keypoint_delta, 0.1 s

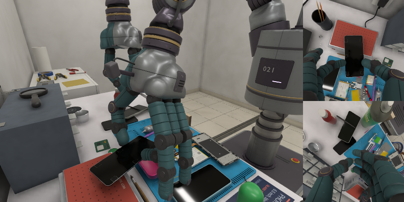R -103 198 610, 3 100 -1, 98 -3 -19, 3, tips 0 -16 231, 37 8 232, 0 16 235, -37 8 232. L -46 258 311, -26 94 -23, -74 -4 67, 54, tips 0 43 216, 37 -124 232, 0 -39 215, -37 -124 232. Camera 1135, -1 39 92, 100 2 0

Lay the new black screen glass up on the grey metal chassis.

R483467536514499500505498504t500505498i500500500m500489496r500500500 L513503518517502474506500507t500479490i500500500m500528487r500500500
